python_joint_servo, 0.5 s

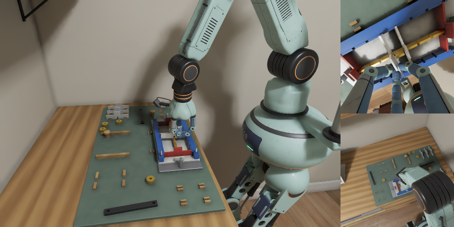R joints -8 25 125 -15 29 166, 374 29 915, -4 -11 -99, -82 -57 10, 1, tips 0 -8 145, 10 5 147, -7 2 144. Torso joints 308. Base. Camera 524 690 1353, -14 -87 -47, -99 15 2
arm.servo_j([-0.145, 0.431, 2.181, -0.254, 0.505, 2.905])
arm.gripper.move(0.001)
arm.move_thumb(0.000, -0.008, 0.145)
arm.move_index(0.010, 0.005, 0.147)
arm.move_middle(-0.007, 0.002, 0.144)
torso.move(0.308)
base.move(0.000, 0.000, 0.000)

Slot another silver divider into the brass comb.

arm.servo_j([-0.141, 0.458, 2.146, -0.235, 0.544, 2.894])
arm.gripper.move(0.000)
arm.move_thumb(0.000, -0.002, 0.142)
arm.move_index(-0.001, -0.002, 0.140)
arm.move_middle(-0.001, 0.000, 0.141)
